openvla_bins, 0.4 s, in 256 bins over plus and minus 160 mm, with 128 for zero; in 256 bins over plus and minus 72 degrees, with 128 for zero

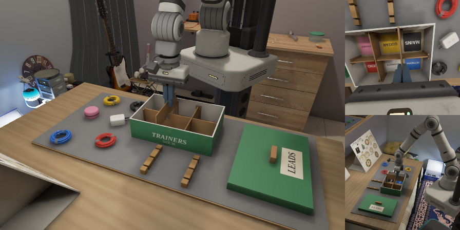R -11 -39 728, 0 84 54, -93 -19 30, 2. Camera 456, -1 -84 -54

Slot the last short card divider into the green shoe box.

128 147 140 128 128 128 0
